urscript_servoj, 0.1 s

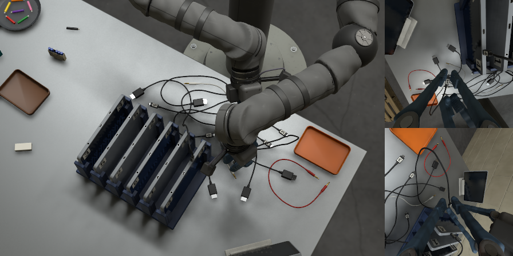R joints 89 1 -92 84 -150 78 -58, 619 189 1003, 59 31 -75, 57 51 65, 14. L joints 85 21 -76 59 -142 121 -35, 676 171 981, 0 0 -100, -50 -87 0, 9. Camera 1143 287 2444, -33 -15 -93, -37 93 -2
servoj([1.5468, 0.0111, -1.6139, 1.4743, -2.6251, 1.3693, -1.0078]) # right
rq_move(227) # right
servoj([1.4759, 0.3656, -1.3213, 1.0301, -2.4810, 2.1101, -0.6064]) # left
rq_move(237) # left

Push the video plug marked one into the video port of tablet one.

servoj([1.5555, -0.0201, -1.6385, 1.4040, -2.5737, 1.3404, -0.9988]) # right
rq_move(255) # left
